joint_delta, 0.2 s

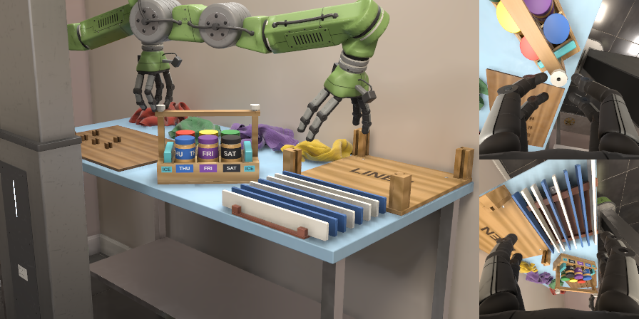R joints 70 16 60 24 129 154 -113, 290 -607 223, 11 33 -94, -95 31 0, 126, tips 18 -74 147, 18 74 147, -18 74 147, -18 -74 147. L joints -57 -56 86 78 125 141 -163, 234 -37 208, 0 0 -100, -97 -25 0, 37, tips 18 26 147, 18 -26 147, -18 -25 147, -18 25 147. Torso joints 847. Base. Camera -818 -1402 532, 69 67 -27, 70 -71 0

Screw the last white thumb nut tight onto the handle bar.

Ri500500500m500500500r500500500 L494510486511487517576501t500500500i500500499m500500500r500501500 B500500500
